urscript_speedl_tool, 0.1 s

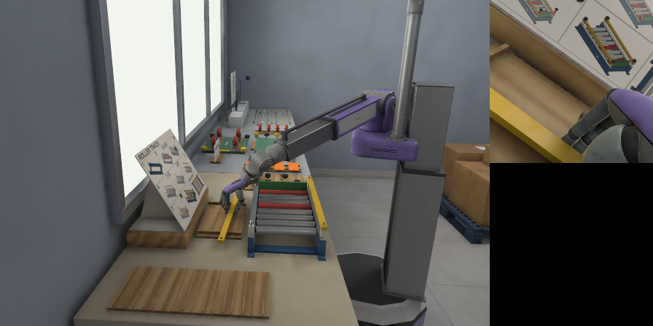R -46 603 1324, -2 99 -10, -100 -1 8, 20, tips 15 31 122, 21 66 123, 4 66 123, -13 64 120, -27 66 108. Base. Camera 633, 0 29 96, 100 -1 0

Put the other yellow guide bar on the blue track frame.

speedl(in_tool([0.000, 0.000, 0.000, 0.01, 0.00, -0.07]), a=5)
rq_move(254)
set_thumb([0.006, 0.056, -0.028])
set_index([-0.005, -0.032, -0.010])
set_middle([0.000, -0.015, -0.006])
set_ring([0.000, -0.017, -0.009])
set_little([0.000, 0.000, 0.000])
set_base([0.000, 0.000, 0.00])
